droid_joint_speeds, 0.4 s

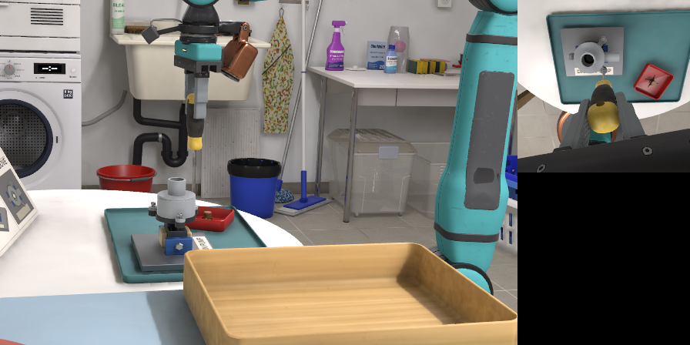R joints 8 -9 107 0 82 162, 561 -71 979, 0 0 -100, 18 -98 0, 31. Camera 874 1430 1217, -27 -94 -22, -96 27 5

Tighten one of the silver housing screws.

[0.00, 0.00, -0.04, 0.00, 0.04, -0.50, 0.79]
